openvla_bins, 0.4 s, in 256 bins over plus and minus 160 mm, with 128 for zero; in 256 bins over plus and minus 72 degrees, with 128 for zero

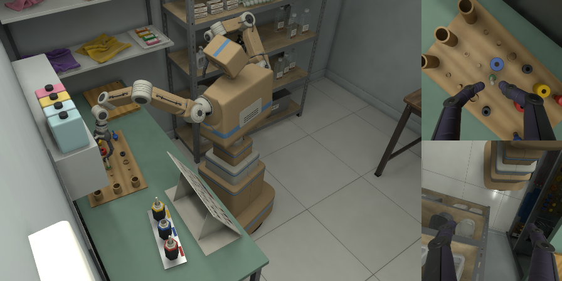R 7 -433 2177, 1 73 68, -68 50 -53, 126, tips 0 -74 146, 0 74 147. L -550 69 1814, -6 86 51, -95 -21 24, 24, tips 0 21 146, 0 -20 146. Base. Camera 1400, -1 -73 -68

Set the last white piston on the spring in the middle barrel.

128 128 128 128 128 128 255 128 128 128 128 128 128 127 129 130 128 128 128 49 128 128 128 128 128 128 128 128 128
